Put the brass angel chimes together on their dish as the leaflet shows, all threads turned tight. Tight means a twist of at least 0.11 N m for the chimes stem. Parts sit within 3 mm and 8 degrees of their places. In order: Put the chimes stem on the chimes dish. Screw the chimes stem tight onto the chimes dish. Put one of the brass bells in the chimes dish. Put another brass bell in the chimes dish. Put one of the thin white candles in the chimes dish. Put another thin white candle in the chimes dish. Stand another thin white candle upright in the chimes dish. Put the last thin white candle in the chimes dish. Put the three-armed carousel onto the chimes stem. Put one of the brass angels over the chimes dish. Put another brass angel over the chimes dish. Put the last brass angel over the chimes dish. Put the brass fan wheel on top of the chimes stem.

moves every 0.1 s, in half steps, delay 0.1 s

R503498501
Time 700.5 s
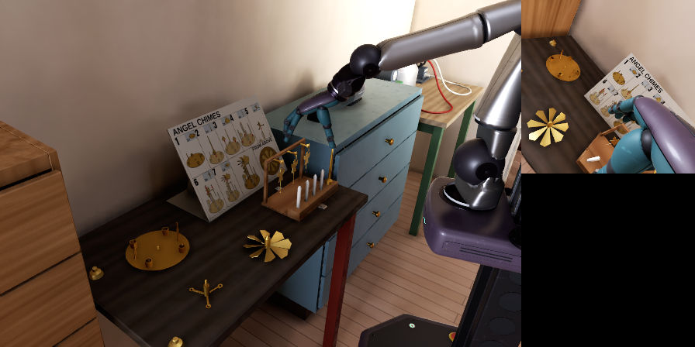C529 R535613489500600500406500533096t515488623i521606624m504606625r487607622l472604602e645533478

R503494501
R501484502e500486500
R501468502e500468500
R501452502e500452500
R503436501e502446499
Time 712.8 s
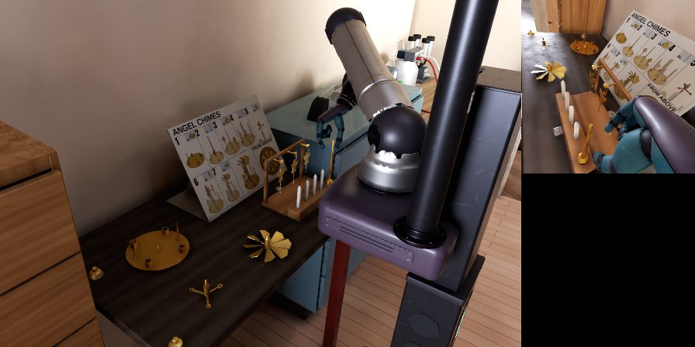C529 R561650559505593462401500487019t515523624i515570625m506544574r490540566l478539560e556550522

R505578466
R505562472
R503538482
hold
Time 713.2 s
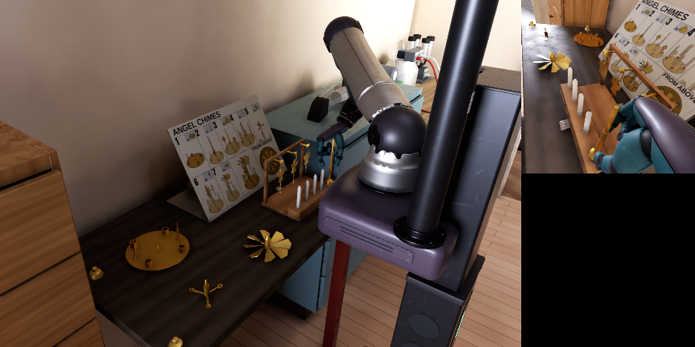C529 R562663553505592462401500487019t515523624i515570625m506544574r490540566l478539560e556556525

hold
hold
hold
R502500499t500505500i500495500
R500500500
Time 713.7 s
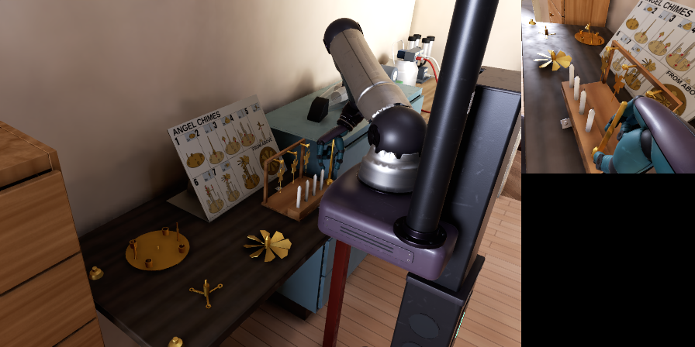C529 R561664553505593463401500487018t515524624i515570625m506544574r490540566l478539560e556556525

Rt500505500i500495500
Rt500504500i500495500
Rt500504500i501495500
Rt500504500i501494500
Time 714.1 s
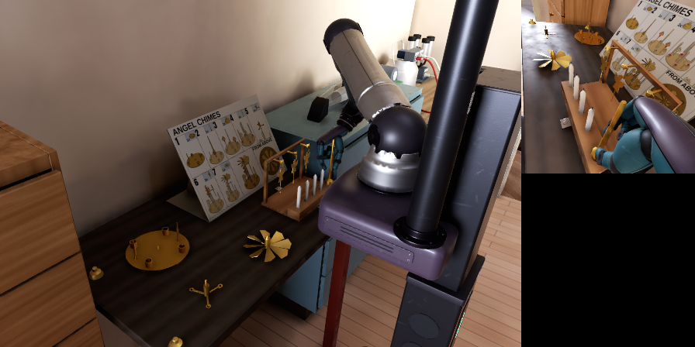C529 R561664553505593463401500487008t515530624i515563626m506544574r490540566l478539560e556557525

Rt500504500i501494500
Rt500504500i500495500
Rt500504500i500494500
Rt500504500i501494500
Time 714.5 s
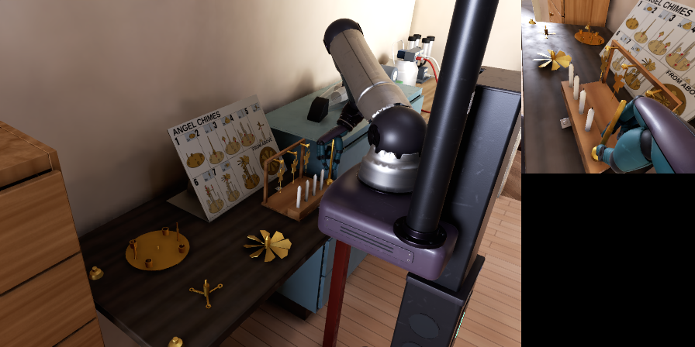C529 R561664553505593463401500487001t515534624i516557626m506544574r490540566l478539560e556557525

Rt500501500i501496500
Rt500505498i501495498r500500499
Rt501510497i501491496m500500497r500500497l501501498
Rt501513496i502489495
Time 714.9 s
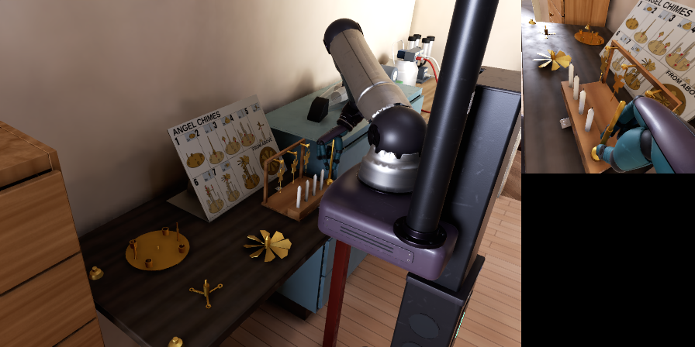C529 R561664553505593463401500487000t515535624i516555626m506544573r490540565l479539559e556557525

Rm500500497r500500497l501501497
Ri502488496m500500497r500500497
R500496497t501512496m500500497l501500498
R500484497m500500497r500500497l500500498
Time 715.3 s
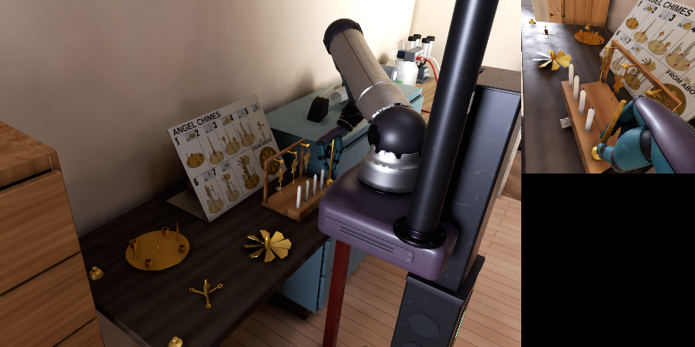C529 R561664553505593463401500487000t515536624i517555626m506544570r490540562l479540556e556557525

R500468497
R500450497m500500497r500500497l500500498
R500436497
R500426497t503511496m500500497r500501497l500501498e493456477
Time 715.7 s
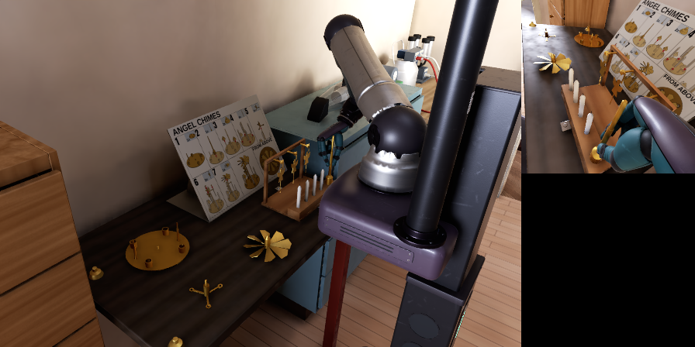C529 R561660553505593463401500487000t515536624i516555626m506544566r490540559l479540554e556554524

R500420497e492454475
R502410499m500501498l500501498e492450470
R499400496500498500500e494444466
R486392483500494500500m500501498r500502499l500501499e489434454
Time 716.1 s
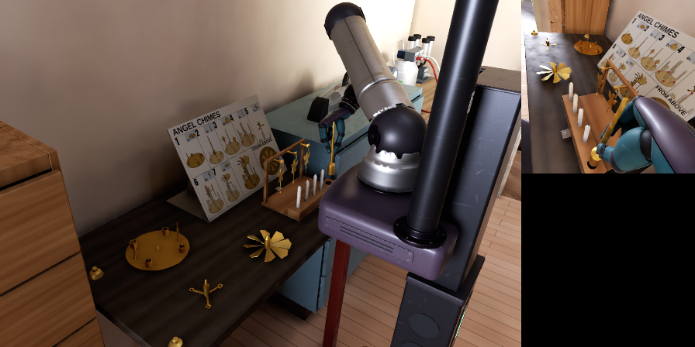C529 R561647553505593463401500487000t515536624i516555626m506545564r490541557l478541552e555546520

R470390465500490500500e479426442
R442416439500482500500e464428434
R420446416500474500500e451436428
R404476401500468500500e446448428
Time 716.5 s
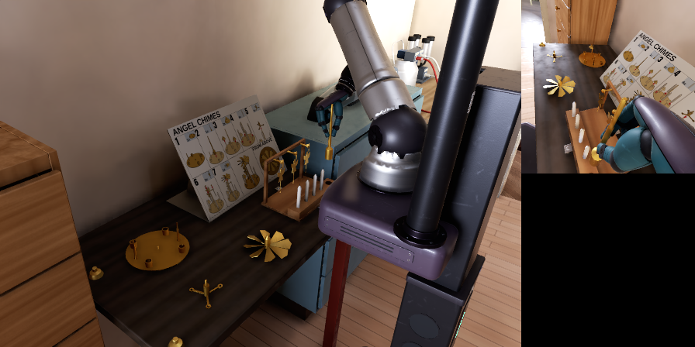C529 R554631546508593464402500479000t515536624i516555626m506545562r490543556l478542551e550533509

R397490393500466500500e446454428
R396494392498464501500e449460428
R396496389497464500500e451462428
R397498390500464500500e457466429
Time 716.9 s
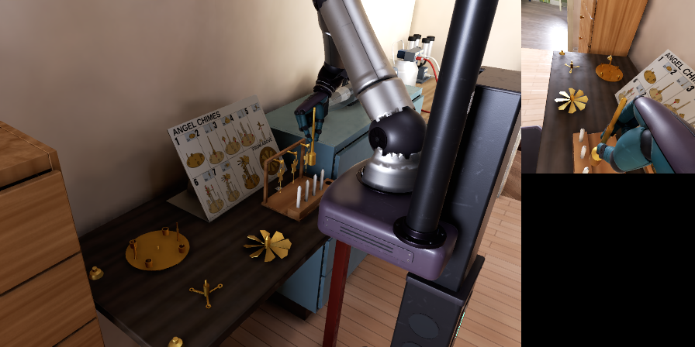C529 R540630532514593466407500463000t515536624i516555626m506545562r490543556l478542551e543527500

R396498389500464500500e460470429
R397498390500466500500e464474431
R396498392500466500500e465478432
R396496392500466500500e468482435
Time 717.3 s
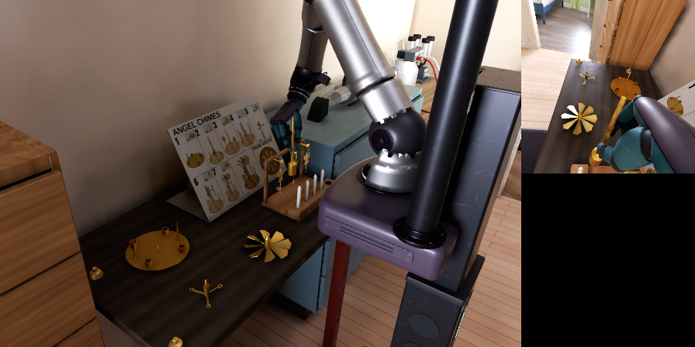C529 R524630515521593469416500445000t515536624i516555626m506545562r490543556l478542551e537522489

R395496390498464501500e468486438
R397498390498466501500e467492441
R397498390498466501500
R396500392500466500500
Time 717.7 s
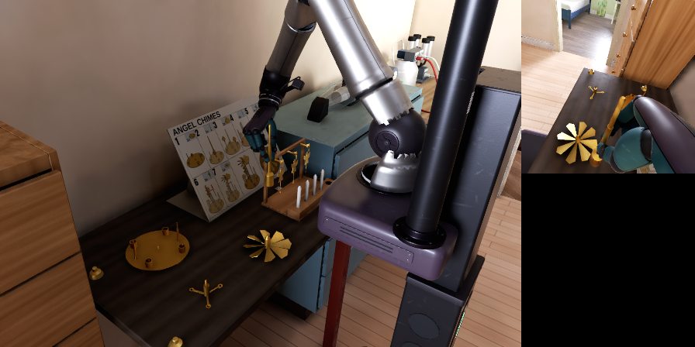C529 R507630498526593473428500430000t515536624i516555626m506545562r490543556l478542551e531520479

R393502394500464500500
R389510403500464500500
R383522413500466503500e437536470
R379536430500468503500
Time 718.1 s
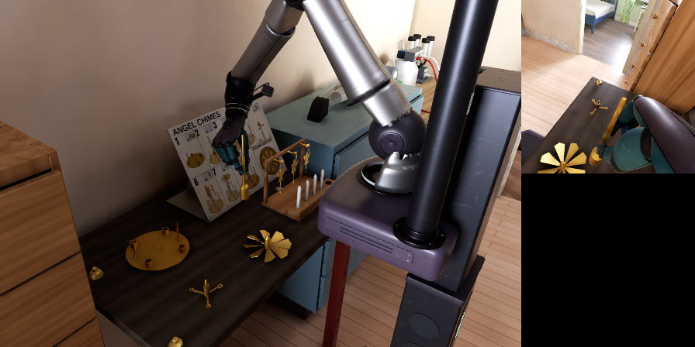C529 R487632481532592480445501416000t515536624i516555626m506545562r490543556l478542551e523522470

R375548447500468503500
R375558462500470500500
R374566474500470500500
R374570479498472501500
